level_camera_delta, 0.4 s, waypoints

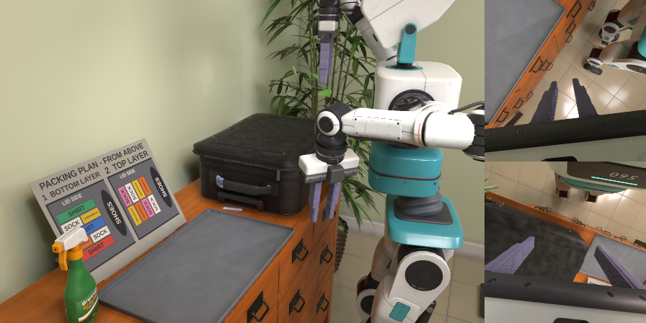R 260 235 1407, 0 100 0, -27 0 -96, 128. L 192 499 975, -2 98 21, 96 -4 29, 32. Base. Camera 687, 0 35 94, 100 0 0

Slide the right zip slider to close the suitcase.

R500500500500500500500 L500500500500500500500 B500500603
